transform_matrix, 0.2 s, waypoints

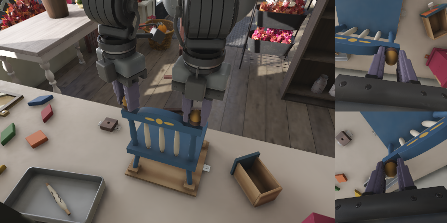R 508 -71 275, 0 0 -100, 41 91 0, 26. L 506 87 275, 0 0 -100, 2 100 0, 26. Base. Camera 830 139 587, -69 -25 -68, -33 94 -1
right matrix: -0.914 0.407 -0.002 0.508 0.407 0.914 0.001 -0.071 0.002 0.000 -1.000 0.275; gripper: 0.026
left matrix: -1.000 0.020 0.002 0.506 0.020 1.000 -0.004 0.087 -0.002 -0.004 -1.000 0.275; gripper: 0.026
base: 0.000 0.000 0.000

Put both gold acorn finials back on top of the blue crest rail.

right matrix: -0.908 0.419 -0.002 0.508 0.419 0.908 0.001 -0.071 0.002 0.000 -1.000 0.271; gripper: 0.000
left matrix: -0.999 0.037 0.002 0.506 0.037 0.999 -0.003 0.087 -0.002 -0.003 -1.000 0.271; gripper: 0.001
